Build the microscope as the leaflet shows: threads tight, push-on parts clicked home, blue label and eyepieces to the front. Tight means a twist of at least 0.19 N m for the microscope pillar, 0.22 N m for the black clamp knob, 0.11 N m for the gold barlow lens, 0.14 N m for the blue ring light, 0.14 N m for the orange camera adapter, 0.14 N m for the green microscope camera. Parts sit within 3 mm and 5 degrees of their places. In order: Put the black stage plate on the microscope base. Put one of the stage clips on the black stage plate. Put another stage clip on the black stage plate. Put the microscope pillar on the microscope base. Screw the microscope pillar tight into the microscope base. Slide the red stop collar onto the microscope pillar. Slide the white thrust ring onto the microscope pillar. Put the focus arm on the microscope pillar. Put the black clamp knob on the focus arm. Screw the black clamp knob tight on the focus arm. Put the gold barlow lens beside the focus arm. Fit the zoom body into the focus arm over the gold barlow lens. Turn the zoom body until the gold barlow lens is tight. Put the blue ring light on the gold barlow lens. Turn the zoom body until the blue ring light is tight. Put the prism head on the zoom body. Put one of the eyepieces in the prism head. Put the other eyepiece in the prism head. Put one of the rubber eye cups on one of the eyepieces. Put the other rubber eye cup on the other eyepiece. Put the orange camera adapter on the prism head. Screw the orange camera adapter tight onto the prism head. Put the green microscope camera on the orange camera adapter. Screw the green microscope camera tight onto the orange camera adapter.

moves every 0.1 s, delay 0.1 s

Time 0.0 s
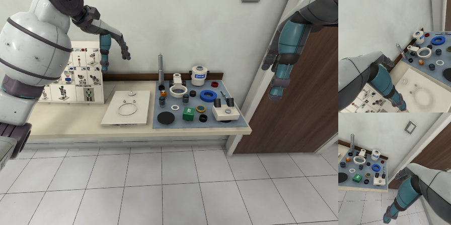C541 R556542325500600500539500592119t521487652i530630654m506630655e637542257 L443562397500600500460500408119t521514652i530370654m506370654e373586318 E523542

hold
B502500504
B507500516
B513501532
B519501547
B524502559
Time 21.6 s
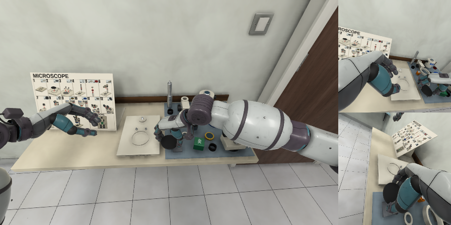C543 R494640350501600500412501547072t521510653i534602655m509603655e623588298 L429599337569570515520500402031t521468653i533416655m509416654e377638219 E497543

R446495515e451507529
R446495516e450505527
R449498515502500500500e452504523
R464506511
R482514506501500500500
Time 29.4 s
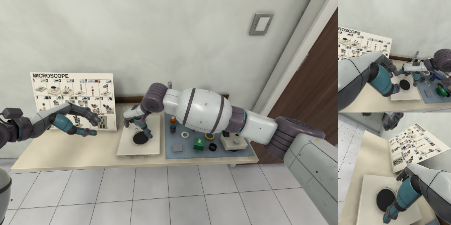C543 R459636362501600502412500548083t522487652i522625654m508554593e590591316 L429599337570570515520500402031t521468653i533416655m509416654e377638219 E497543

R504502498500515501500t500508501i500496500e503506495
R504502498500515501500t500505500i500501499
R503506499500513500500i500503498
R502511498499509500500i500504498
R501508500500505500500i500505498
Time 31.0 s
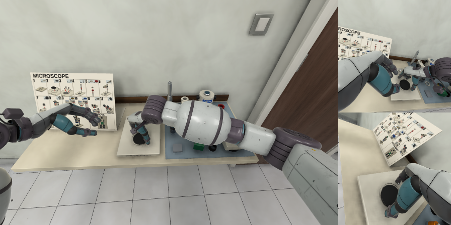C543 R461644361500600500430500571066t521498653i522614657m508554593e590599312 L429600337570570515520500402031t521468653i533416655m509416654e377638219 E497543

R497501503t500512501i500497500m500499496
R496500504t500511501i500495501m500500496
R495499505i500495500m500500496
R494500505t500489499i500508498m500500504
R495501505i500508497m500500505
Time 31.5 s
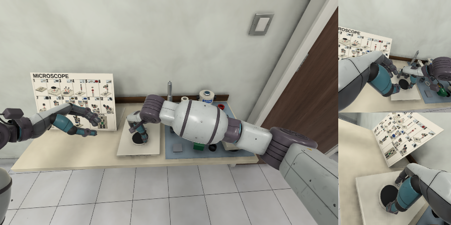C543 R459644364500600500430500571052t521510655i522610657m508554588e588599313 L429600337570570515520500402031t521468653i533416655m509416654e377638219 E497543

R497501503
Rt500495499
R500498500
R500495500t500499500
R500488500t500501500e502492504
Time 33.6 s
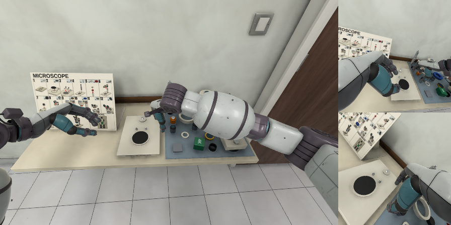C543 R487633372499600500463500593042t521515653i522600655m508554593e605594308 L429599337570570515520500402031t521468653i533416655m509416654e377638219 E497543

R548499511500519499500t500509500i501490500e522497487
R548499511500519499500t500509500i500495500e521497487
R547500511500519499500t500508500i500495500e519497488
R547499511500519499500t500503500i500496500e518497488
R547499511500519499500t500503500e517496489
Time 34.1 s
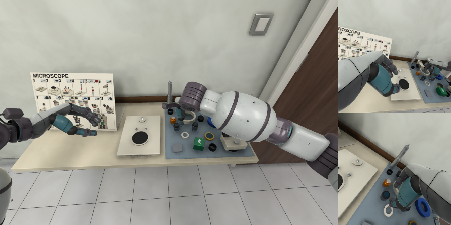C543 R513632378499600500498500600022t521529653i522588655m508554593e617593300 L429600337570570515520500402031t521468653i533416655m509416654e377639219 E497543

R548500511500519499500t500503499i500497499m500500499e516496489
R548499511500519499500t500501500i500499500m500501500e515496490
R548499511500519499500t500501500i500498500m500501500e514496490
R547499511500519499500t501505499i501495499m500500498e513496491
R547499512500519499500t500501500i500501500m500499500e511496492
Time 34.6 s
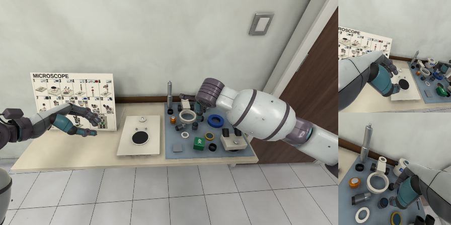C543 R539632384500600500533500594017t521531653i523584655m508555593e626591294 L429600337570570515520500402031t521468653i533416655m509416654e377639219 E497543

R547499512500518499500t500499500e510496493
R548499511500518499500i499503501e510495493
R548500510500519500500e508496494
R547499511500519500500e506496496
R547500511500519499500e505496497
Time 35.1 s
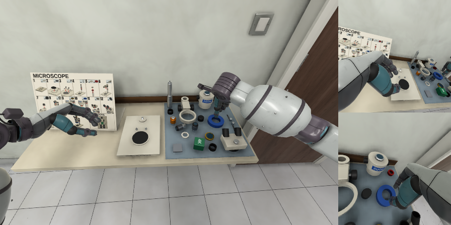C543 R565631390499600500563500577017t522532653i523584655m509554593e632589290 L429600337570570515520500402031t521468653i533416655m509416654e377639219 E497543

R545501511500518499500e504497498
R535511508500514499500
R523520505500509499500
R511516503
R503506501501502499500
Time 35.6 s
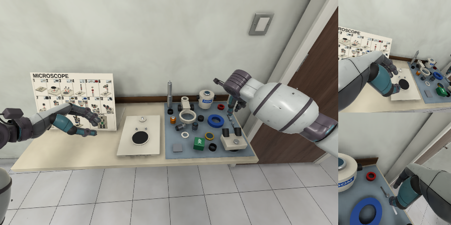C543 R585636395499600499583501556017t522532653i523584655m509554593e633589288 L429599337570570515520500402031t521468653i533416655m509416654e377638219 E497543

hold
hold
R500500500
hold
R500502501
R499510501500499500500
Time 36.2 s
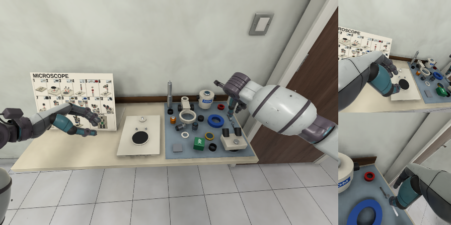C543 R586637395500600500584500555017t522532653i523584655m509554593e633589288 L429599337570570515520500402031t521468653i533416655m509416654e377638219 E497543

R498519500
R498523500
R499521501e498505499
R500515500
R501508500
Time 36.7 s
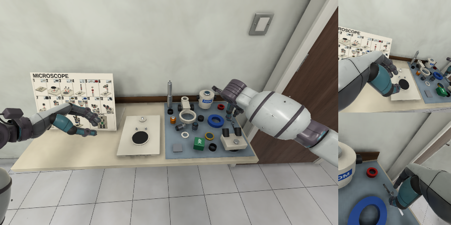C543 R586646395500600500583500556017t522532653i523584655m509554593e632592287 L429599337570570515520500402031t521468653i533416655m509416654e377638219 E497543

R500503500
R500502500
hold
hold
hold
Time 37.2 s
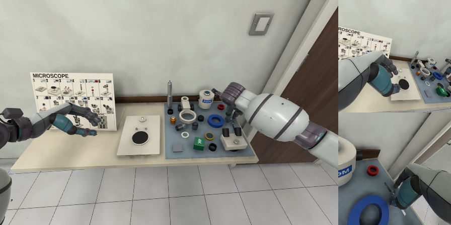C543 R586648395500600500583500556017t522532653i523584655m509554593e632593287 L429599337570570515520500402031t521468653i533416655m509416654e377638219 E497543

Rt500503500i501496500
Rt500505500i501495500
Ri501494500
Rt500504500i500495500
Ri500495500
Rt499503500i500495500
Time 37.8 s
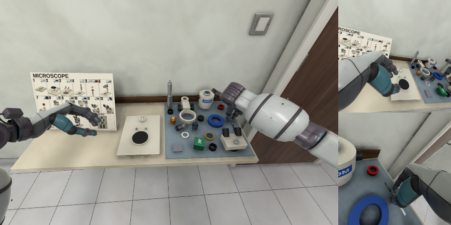C543 R586648395500600500583500556008t522537653i524577655m509554593e632593287 L429599337570570515520500402031t521468653i533416655m509416654e377638219 E497543

Rt500503500i501494500
Rt500504500i501494500
Rt500504500i501494500
Rt500501500i500497499
Rt501505498i501493497m500500498
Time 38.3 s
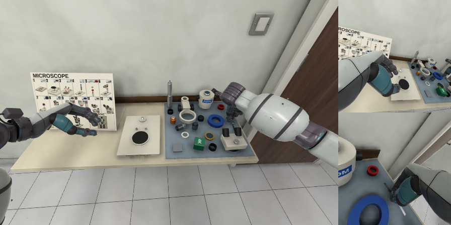C543 R586648395500600500583500556002t521540653i524571656m508554593e632593287 L429599337570570515520500402031t521468653i533416655m509416654e377638219 E497543

Rt501510497i502490496m500499496
Rt501512496i502489496
R500499500m500500496
R500497500m500500496
R500493500m500500496
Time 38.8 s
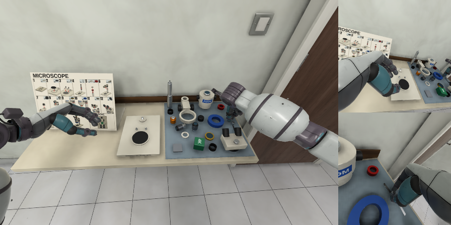C543 R586648395500600500583500556000t521541652i525570655m509553587e632593287 L429599337570570515520500402031t521468653i533416655m509416654e377638219 E497543

R500488500m500500496
R500481500
R500482500m500500496
R500489500
Rt502511498m500501497
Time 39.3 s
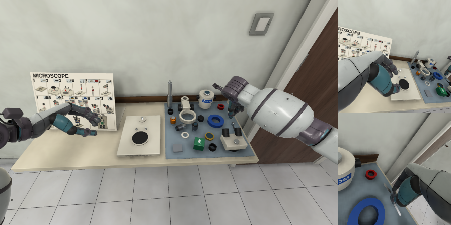C543 R586641395500600501583500556000t521541652i525570655m509554581e632591288 L429599337570570515520500402031t521468653i533416655m509416654e377638219 E497543

hold
hold
Rm500502499
hold
R493497499500496500500
R482492498500488500500
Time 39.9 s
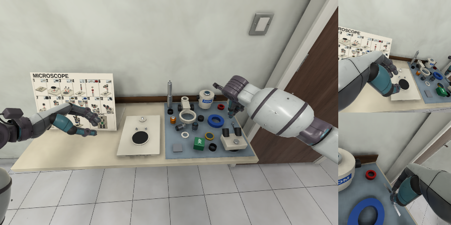C543 R586641395500600500583500556001t521541653i525570655m509556579e632591288 L429599337570570515520500402031t521468653i533416655m509416654e377638219 E497543

R475489496500482500500e505492499
R473488495500481500500e506491499
R473488495500481500500
R473488496500481501500
R473488497500481501500
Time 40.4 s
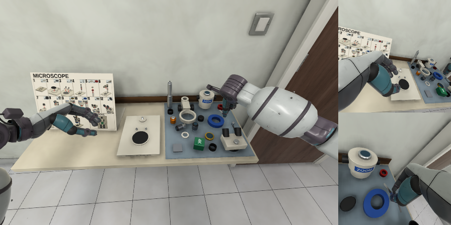C543 R573635393501600500563499578001t521541653i525570655m509556579e634588287 L429599337570570515520500402031t521468653i533416655m509416654e377638219 E497543

R473489496499481501500t503511497
R472489496499481501500
R472490496500480501500e502493502
R472491496500480501500e502493502
R472491496500481501500e500495503
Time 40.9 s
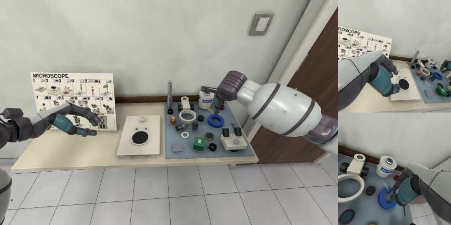C543 R558629391501600500531500595001t522541653i525570655m509556579e635585288 L429599337570570515520500402031t521468653i533416655m509416654e377638219 E497543

R472492496500481501500e498497503
R472494496500481501500e498497504
R471494496500481501500
R471495495499481501500
R471496496499481501500
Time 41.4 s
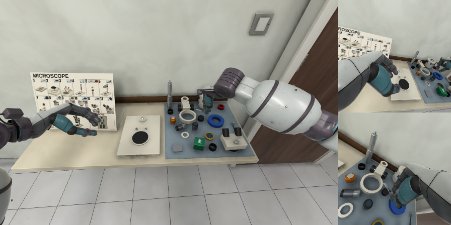C543 R543625389501600500496500600001t522541653i525570655m509556579e634583291 L429599337570570515520500402031t521468653i533416655m509416654e377638219 E497543

R471497496500481501500
R471498496500481501500
R470498496499481501500e491497510
R470499496499481501500
R471499496500481501500
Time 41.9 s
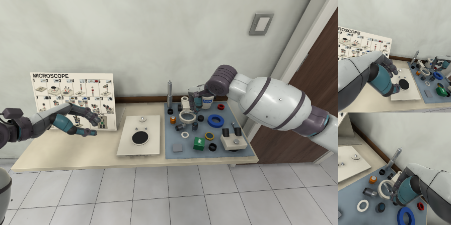C543 R527624386500600499461501592001t522541653i525570655m509556579e629583295 L429599337570570515520500402031t521468653i533416655m509416654e377638219 E497543

R470501495500480501500
R470499496499481501500
R470500496499481500500
R470501496500481500500
R470502496499481501500e483499514
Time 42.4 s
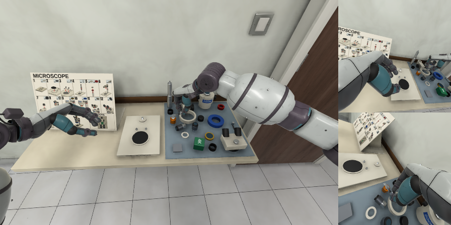C543 R511624384501600499431501572001t522541653i525570655m509556579e622584302 L429600337570570515520500402031t521468653i533416655m509416654e377638219 E497543

R471502496499481501500
R471502496499481501500
R470503495499481501500
R470503496500481500500
R471504496500481500500
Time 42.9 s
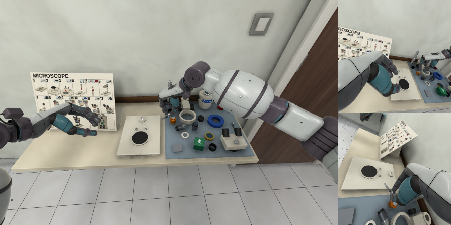C543 R495625381500600498410501543001t522541653i525570655m509556579e611584309 L429599337569570515520500402031t521468653i533416655m509416654e377638219 E497543

R471505495499481500500
R471506495499481500500e471500514
R471506496499481500500
R471506496499481501500
R471508495499481500500
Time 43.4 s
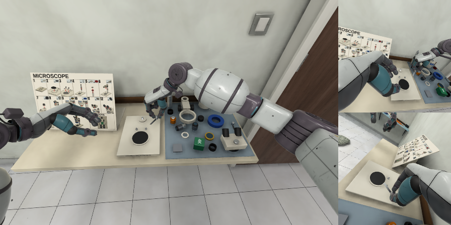C543 R479628379501600498400501508001t522541653i525570655m509556579e595585317 L429600337569570515520500402031t521468653i533416655m509416654e377638219 E497543

R471507496499481500500
R470507496499482500500
R471508496500482500500i501490497
R471508495500481500500e461496510
R471508495499481500500e458494510
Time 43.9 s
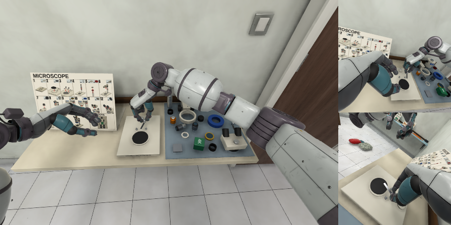C543 R463632377501600497404501473001t522541653i524570655m509556579e575587323 L429600337569570515520500402031t521468653i533416655m509416654e377638219 E497543

R476511496499484500500
R485517498500490499500
R494517499
R499510500500499500500
hold
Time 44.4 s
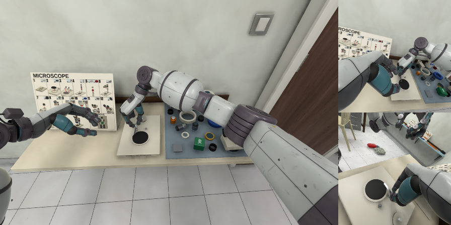C543 R453639375503600497413501451001t522542653i524571655m509556579e559586325 L429600337570570515520500402031t521468653i533416655m509416654e377638219 E497543

hold
hold
R499501501501498500500
R499502502501496500500
hold
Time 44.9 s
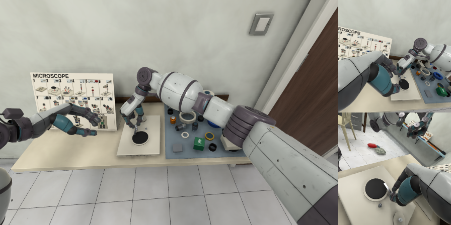C543 R453640375502600497414501449001t522542653i524571655m509556579e558587325 L429600337570570515520500402031t521468653i533416655m509416654e377638219 E497543

R500501501500499500500
R500500500
hold
hold
hold
R500500500500499499500
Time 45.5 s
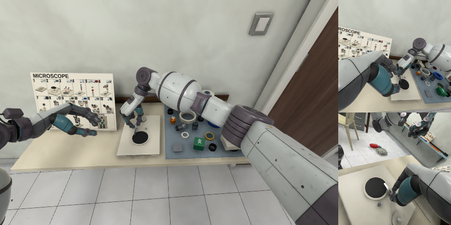C543 R453641376502600497415501447001t522542653i524571655m509556579e557587325 L429600337570570515520500402031t521468653i533416655m509416654e377638219 E497543

hold
R500501500
R500503500
R500504500
R500503500
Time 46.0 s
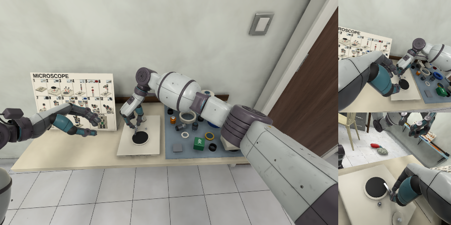C543 R453641376503600497416501446001t522542653i524571655m509556579e556587325 L429600337570570515520500402031t521468653i533416655m509416654e377638219 E497543

R500503500
R500503500
hold
hold
hold
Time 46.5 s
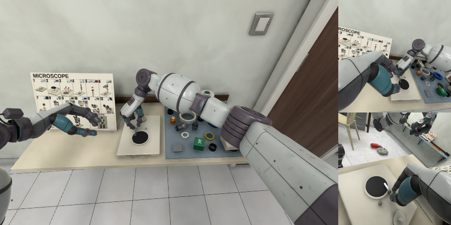C543 R453643376503600497416501446001t522542653i524571655m509556579e556587325 L429600337570570515520500402031t521468653i533416655m509416654e377638219 E497543

R500502500
R500504500
R500505500
R500505500
hold
hold
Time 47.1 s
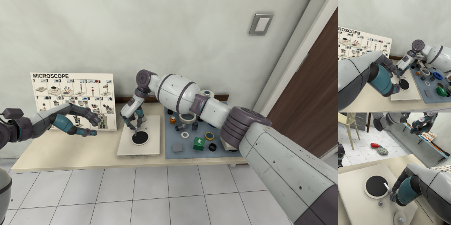C543 R453644376503600498416501446001t522542653i524570655m509556579e556588325 L429599337570570515520500402031t521468653i533416655m509416654e377639219 E497543

Rt501509497i501492497
Rt500503499i500497499
Rt500499500i500501500
hold
Rt500499500i500501500
Rt500499500i500501500
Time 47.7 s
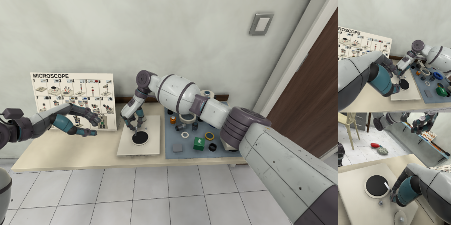C543 R453645376503600497416501446003t522540653i524572655m509556579e556588325 L429600337570570515520500402031t521468653i533416655m509416654e377638219 E497543

Rt500497500i499503500
Rt500494500i499509500m500498503
Rt500491500i499511500m500499505
Rm500499509
Rt500497500m500501506
Rm500500503
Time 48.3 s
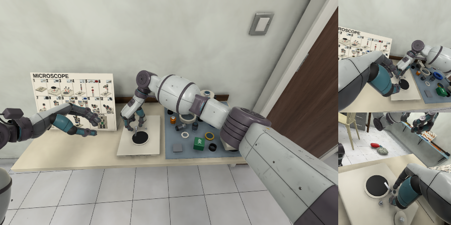C543 R453645376503600497416501446017t522531653i523583655m509555584e556588325 L429600337570570515520500402031t521468653i533416655m509416654e377638219 E497543

Rt500501500m500500503
Rm500500503
R500497500
R503485500500501500500m500500503
R509473501e513488504
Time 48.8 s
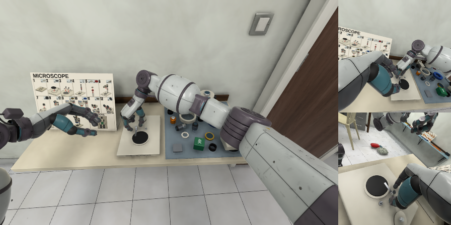C543 R453644375503600497416501447017t522532653i523584655m509555590e556588325 L429600337570570515520500402031t521468653i533416655m509416654e377638219 E497543

R527473503500502500500e528488502
R544480504500503500500m500500501e541494498
R553486505500503501500e547498494
R554488505499503501500e546497492
R553488506499504500500
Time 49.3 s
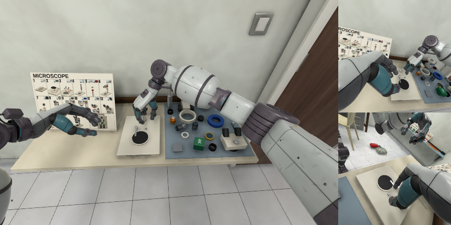C543 R472632377502600498413501450017t522532653i523584655m509555592e572584324 L429599337570570515520500402031t521468653i533416655m509416654e377639219 E497543

R553489505500504500500
R553491505500504500500
R554493505500503500500e539495487
R554496505499503500500e538494486
R555498506499504500500e536495485
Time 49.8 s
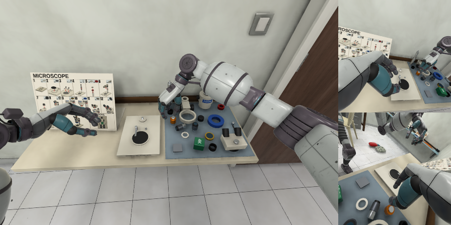C543 R501627380502600499410501457017t522532653i523584655m509555593e596582318 L429599337570570515520500402031t521468653i533416655m509416654e377638219 E497543

R554499505500504500500e534496483
R554499505500503500500e532496482
R554500505500503500500e530496483
R554501506500504500500e528496483
R554501506500504500500e527495482
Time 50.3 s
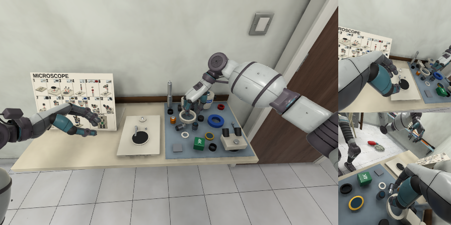C543 R530626383501600499407501463017t522532653i523584655m509555593e614580309 L429599337570570515520500402031t521468653i533416655m509416654e377638219 E497543

R554502505500504500500e525495483
R554504504500503500500e523496483
R554504505500503500500e521495483
R554505505500504500500e519495485
R554506505500504500500e517496486
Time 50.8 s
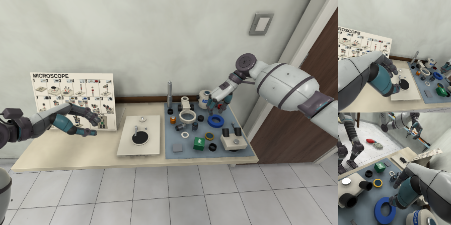C543 R560628386500600499405500469017t522532653i523584655m509555593e628578300 L429599337570570515520500402031t521468653i533416655m509416654e377638219 E497543

R554507505501503500500e515496487
R551508505501503499500e512496489
R538517503500503499500e507501492
R524524502
R511518502
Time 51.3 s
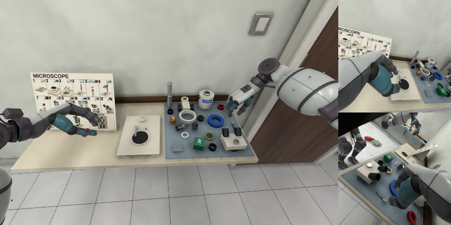C543 R585634388500600500403500475017t522532653i523584655m509555593e635576293 L429599337570570515520500402031t521468653i533416655m509416654e377638219 E497543

R503507501
hold
hold
hold
hold
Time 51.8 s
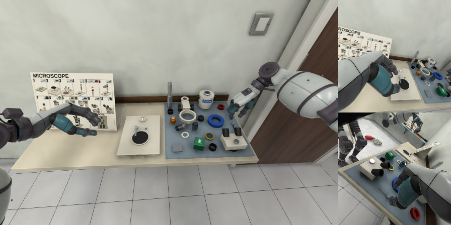C543 R587637389500600500403500475017t522532653i523584655m509555593e635578293 L429599337570570515520500402031t521468653i533416655m509416654e377638219 E497543

R500510501500502500500
R500520501
R500525500
R500521500
R500515500
